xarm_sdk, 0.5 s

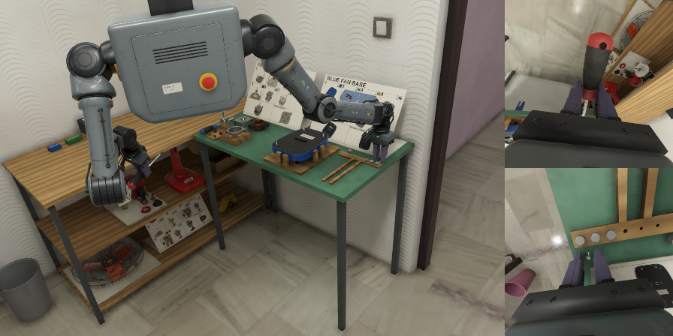R 237 -738 26, -1 0 -100, 85 52 -1, 22. L 311 224 144, 37 -11 -92, 67 72 18, 27. Base. Camera -1163 18 933, 85 -13 -51, -21 -97 -11
right.set_servo_cartesian([237.2, -737.7, 26.1, -179.6, 0.1, 121.5])
right.set_gripper_position(199)
left.set_servo_cartesian([311.5, 223.8, 143.6, 168.8, 19.7, 132.9])
left.set_gripper_position(241)
base.move(0.0, 0.0, 0.0)

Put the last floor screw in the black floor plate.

right.set_servo_cartesian([236.6, -737.7, 26.1, -179.6, 0.1, 121.5])
right.set_gripper_position(0)
left.set_servo_cartesian([311.4, 223.8, 143.8, 168.7, 19.8, 132.9])
left.set_gripper_position(0)
